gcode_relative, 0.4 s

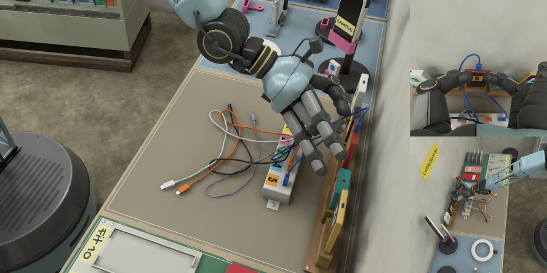R 1083 9 171, 90 -7 -44, -5 -100 4, 20, tips 0 -24 158, 30 123 158, 0 20 160, -30 117 164. Camera 1022 -598 721, -23 64 -73, 94 33 -1

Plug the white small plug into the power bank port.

G91 G1 X-44.7 Y-12.5 Z1.8 A-5.6 B12.6 C3.6 S18.3
M100 (thumb) 0.0 0.9 -0.5
M100 (ring) 0.0 4.4 -4.5
